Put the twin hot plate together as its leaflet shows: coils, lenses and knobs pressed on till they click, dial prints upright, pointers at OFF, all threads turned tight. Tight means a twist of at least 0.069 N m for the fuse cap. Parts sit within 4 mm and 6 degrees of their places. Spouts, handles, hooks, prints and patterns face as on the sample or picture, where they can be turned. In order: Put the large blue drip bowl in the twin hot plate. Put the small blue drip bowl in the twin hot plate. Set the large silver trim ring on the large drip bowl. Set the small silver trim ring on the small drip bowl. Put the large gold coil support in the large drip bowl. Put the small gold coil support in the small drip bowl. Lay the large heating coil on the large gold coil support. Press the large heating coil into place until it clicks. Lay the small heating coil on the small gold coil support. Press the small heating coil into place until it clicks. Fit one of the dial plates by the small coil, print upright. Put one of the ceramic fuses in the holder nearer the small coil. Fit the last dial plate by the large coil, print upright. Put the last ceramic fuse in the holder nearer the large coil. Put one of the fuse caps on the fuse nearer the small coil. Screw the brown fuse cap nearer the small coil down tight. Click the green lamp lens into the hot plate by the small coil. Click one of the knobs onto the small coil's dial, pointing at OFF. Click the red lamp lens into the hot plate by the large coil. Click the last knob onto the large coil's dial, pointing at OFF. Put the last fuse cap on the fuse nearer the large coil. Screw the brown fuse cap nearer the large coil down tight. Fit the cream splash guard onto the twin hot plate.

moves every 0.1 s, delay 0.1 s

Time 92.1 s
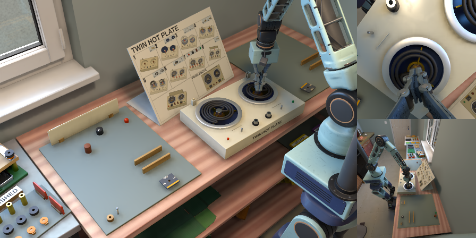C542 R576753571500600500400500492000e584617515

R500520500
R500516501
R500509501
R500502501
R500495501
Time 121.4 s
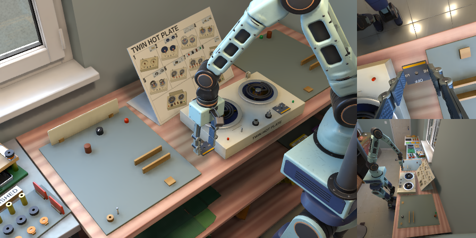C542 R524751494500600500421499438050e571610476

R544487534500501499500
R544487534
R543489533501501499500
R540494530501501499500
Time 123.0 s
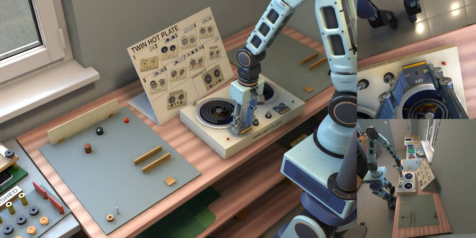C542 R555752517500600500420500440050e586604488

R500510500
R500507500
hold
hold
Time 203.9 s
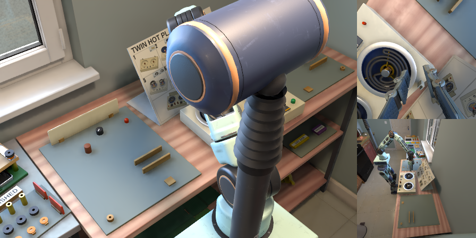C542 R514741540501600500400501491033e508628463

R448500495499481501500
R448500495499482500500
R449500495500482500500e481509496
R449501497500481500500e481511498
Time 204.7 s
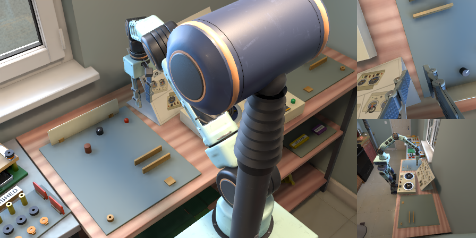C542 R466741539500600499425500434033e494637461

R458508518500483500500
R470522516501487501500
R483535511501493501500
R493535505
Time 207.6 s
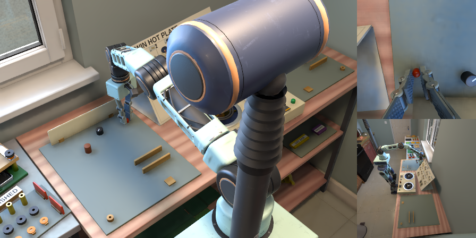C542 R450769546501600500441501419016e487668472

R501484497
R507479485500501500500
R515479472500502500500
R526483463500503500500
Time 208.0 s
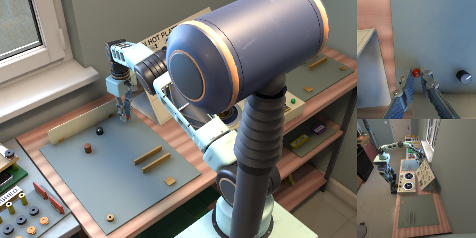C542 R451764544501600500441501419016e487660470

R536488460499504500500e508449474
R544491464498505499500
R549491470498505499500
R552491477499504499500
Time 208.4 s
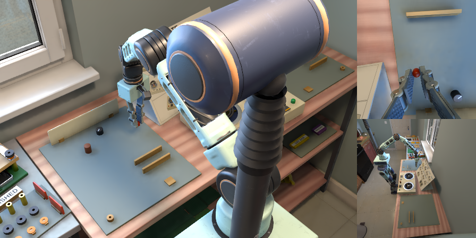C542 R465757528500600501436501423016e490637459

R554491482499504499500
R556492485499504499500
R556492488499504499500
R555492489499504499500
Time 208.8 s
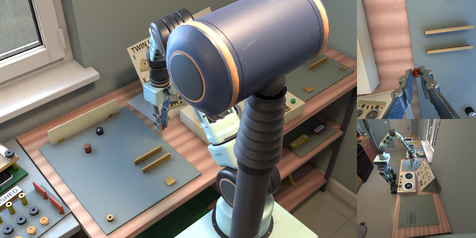C542 R488753519500600501432501427016e501624454

R556491489499504500500
R556491489499504500500
R555491490500504499500
R555492490500504499500e520489494
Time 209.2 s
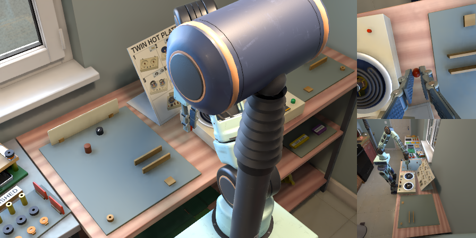C542 R512749514500600500427500431016e513617452

R555492489500504499500
R551497490499504500500
R542502492499503500500
R526510495
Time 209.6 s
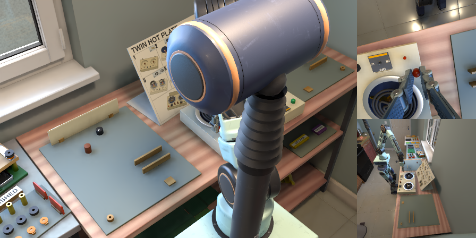C542 R535746510500600500423500436016e523612450

R509514499
R500511500
hold
hold
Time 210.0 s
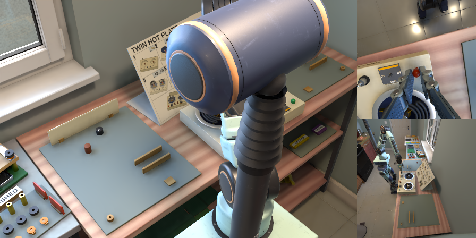C542 R542751508500600499423500437016e526614453

hold
R500505500501500499500
R500509500
R499510500
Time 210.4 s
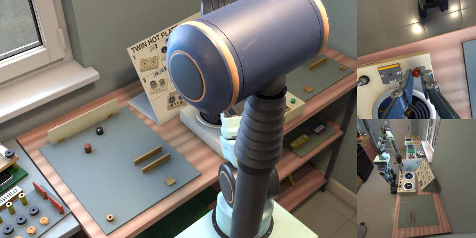C542 R542751508501600500423501437016e525614453

R500509500
R500509500
R500511500
R500513500
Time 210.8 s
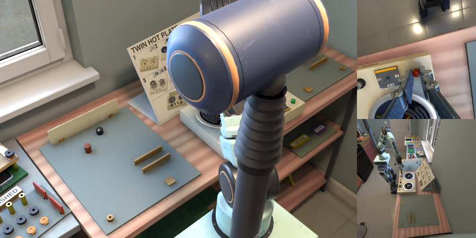C542 R542755508501600500423501437016e525616455

R500517500
R500518500
hold
hold
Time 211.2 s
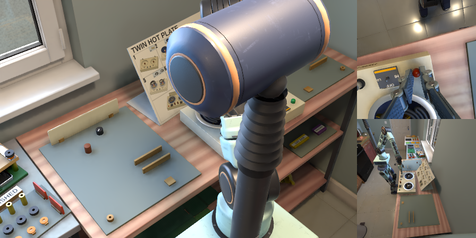C542 R542756508501600501423501437016e525616456

R500513501
R500508501
R500503500
R501498500
hold
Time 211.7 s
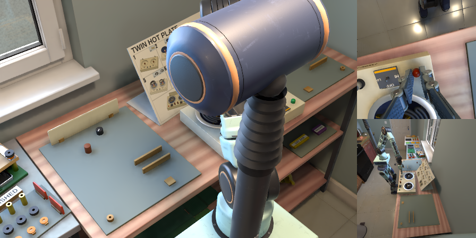C542 R542756508501600500423501437016e525616455

R501497500
hold
hold
R500497500500500500510
R500497500500500500507
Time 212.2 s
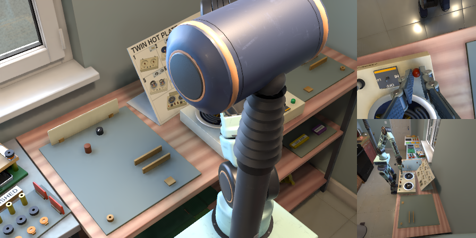C542 R542756508501600500423501436016e526616455

hold
hold
R500501500
hold
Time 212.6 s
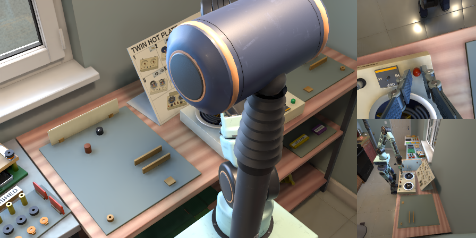C542 R542755508501600500423501437023e526616455

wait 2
R498491501500500500517
R492484502500499500500
R475486504500496500500
R458494508500493500500
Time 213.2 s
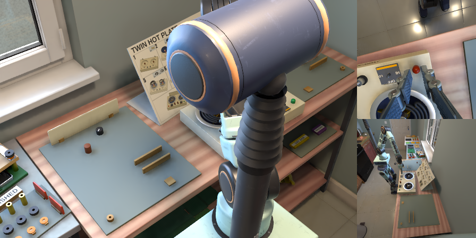C542 R540751509501600500423501436023e525614453

R448498510500491500500
R446500510500490500500
R446500510500491500500
R446500511500491500500e474510501
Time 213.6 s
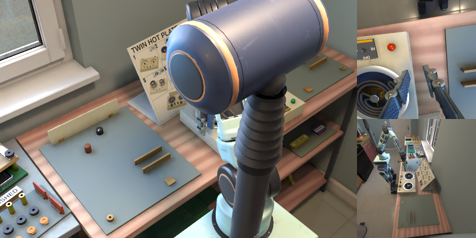C542 R520750512501600500432501427038e517615451

R445499511500491500500
R446499510500491500500
R446499510500491501500
R447500510500491501500
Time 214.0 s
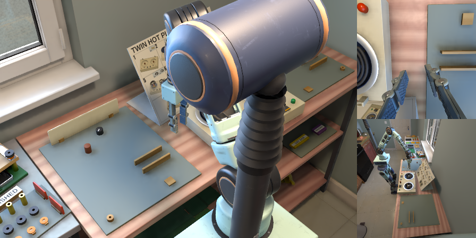C542 R497749517502600500442501419040e506620452

R447500510500491501500
R446500510500490501500
R447499511500491501500
R447499510500491500500
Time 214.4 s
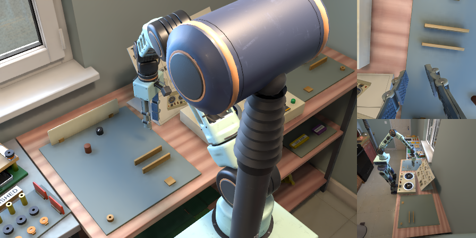C542 R473749522501600500454500411040e497627455

R446500510501491500500
R447500510501491501500
R446499510500490501500
R447500511500491501500
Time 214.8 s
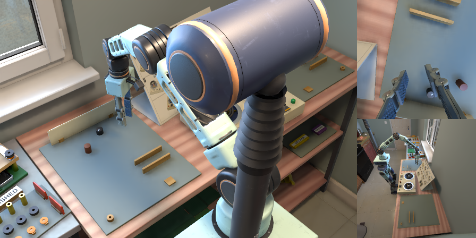C542 R450749526501600500466500406040e488638458

R449504510500492501500
R456508509501493501500
R472513506501495501500
R490516503
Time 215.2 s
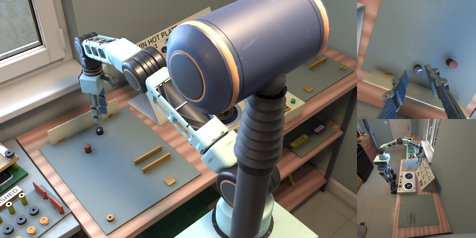C542 R431750530501600499477499403040e480658463

R499511501
R500503501
hold
hold
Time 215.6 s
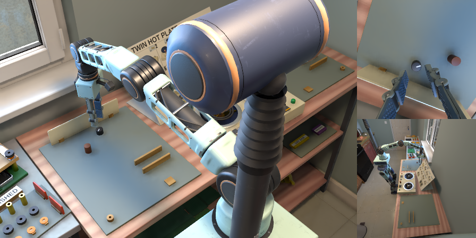C542 R427755531501600500480500402040e479663464

R500508500500499500500
R500517500500498500500
R501524500
R501523501
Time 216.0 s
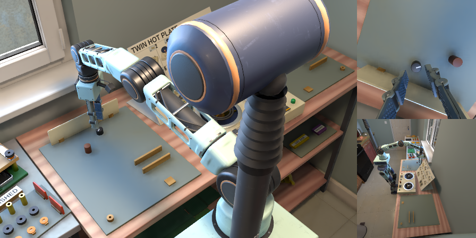C542 R427759531501600500482500402040e479664465

R500520500
R500514500
R500507500
R500502500
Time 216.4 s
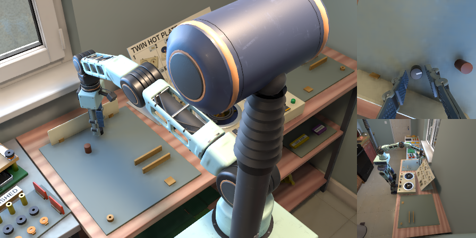C542 R427767531501600500482500402040e478669466

hold
hold
R500500500500499500460
hold
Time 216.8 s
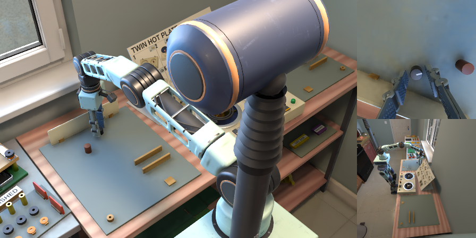C542 R427768531501600500482500402040e478669466

hold
hold
hold
hold
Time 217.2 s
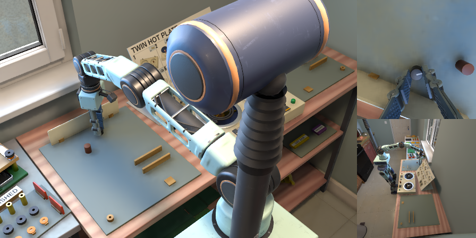C542 R427768531501600500483500401026e478669466

R500498500
R500492500
R503484500500502500500
R517480498500509500500e503471493
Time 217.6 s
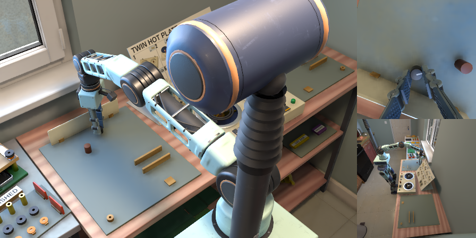C542 R427766531500600500482500402025e478668466

R532479497500517500500
R546483495500524500500
R553488495499527500500
R558492495499529500500
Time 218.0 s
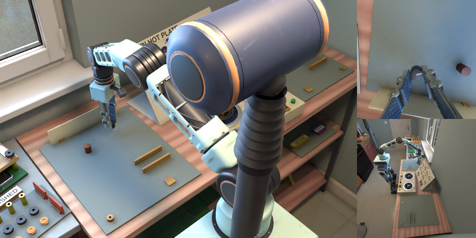C542 R442758529500600500456500410025e482652462

R557492494499530499500
R558492494499530499500
R556492494499529499500
R556492495500529499500
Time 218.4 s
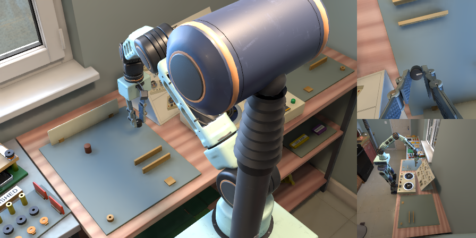C542 R467754527500600500422500438025e490636458

R556491495500529499500e513481492
R557491494499529500500e514483493
R556492494499529500500
R557492495499530499500
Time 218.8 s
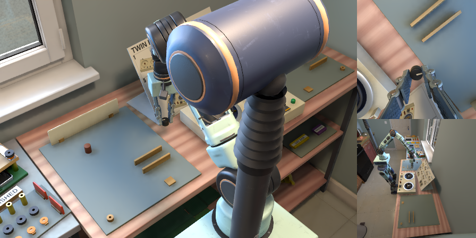C542 R491750524500600500403500477025e497627455

R557491495500530499500
R557492494500529499500
R557492494500529500500
R556492495499529500500
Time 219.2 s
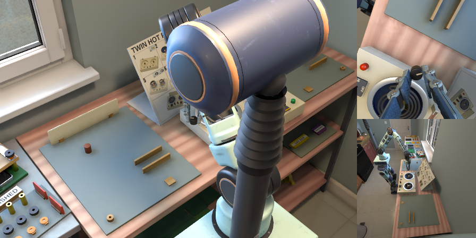C542 R516746522500600500402500522025e504622453

R555492495499529499500
R556491495500529499500
R555492495500528499500
R551497495500526500500
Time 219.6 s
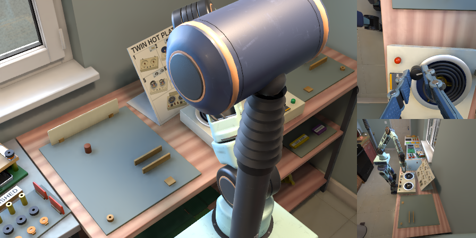C542 R540743519500600500421500561025e512619454

R542504496500522500500
R524510498500513499500
R509514499
R500510500
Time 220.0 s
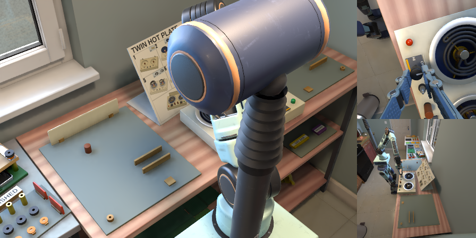C542 R555744518500600500440500580025e517621459

R499504500
hold
hold
R499505500
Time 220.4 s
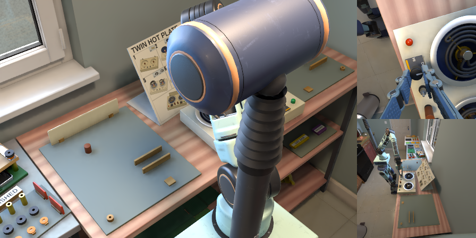C542 R555747518501600500440501580025e517622460

R499510500500499500500
R500512500e498507507
R501510500
R500511500
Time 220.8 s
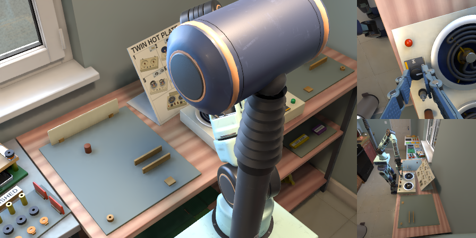C542 R555751518501600499439501579025e516624462

R500514500
R500515500
R500518500
R500519500
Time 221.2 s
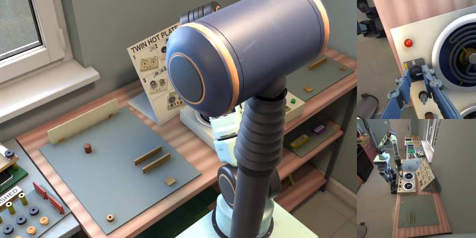C542 R555753518501600500439500579025e517626464

hold
hold
R500514500
R500508500
R500502500
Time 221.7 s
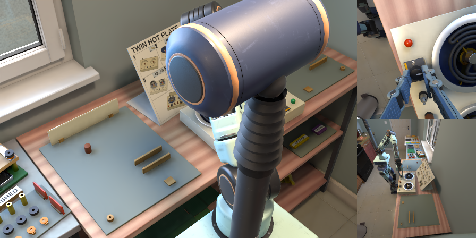C542 R555753518500600500439500579025e517626464

R500498500
R500497500
hold
hold
R500496500500500500510
